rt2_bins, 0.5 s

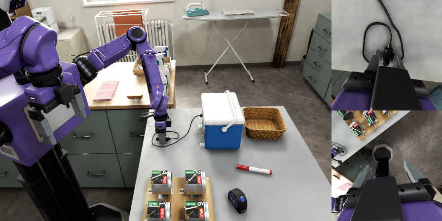R 392 -162 450, 0 0 -100, 0 -100 0, 94. L 394 308 16, 0 0 -100, 36 -93 0, 40. Base. Camera 829 -470 805, -38 72 -58, 91 42 -7

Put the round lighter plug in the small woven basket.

0 128 128 128 128 128 128 0 128 128 128 127 127 128 255 128 128 128
